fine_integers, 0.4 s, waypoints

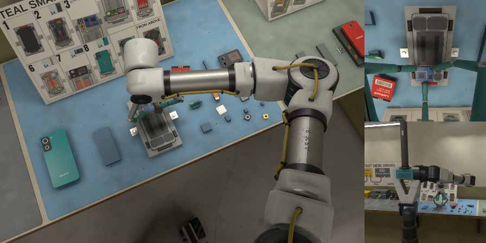R 536 -165 -1, 0 0 -100, 52 85 1, 47, tips 0 -29 166, 26 15 167, -27 15 168. Base. Camera 115 -80 993, 33 -14 -93, -42 -91 -1
53572,-16527,-81,8518,30227,85,4687,0,-2893,16644,2619,1470,16727,-2671,1482,16811,0,0,0

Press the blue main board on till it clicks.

53526,-16500,464,8521,30228,90,4760,0,-3004,16744,2678,1469,16727,-2669,1482,16709,4,-9,0
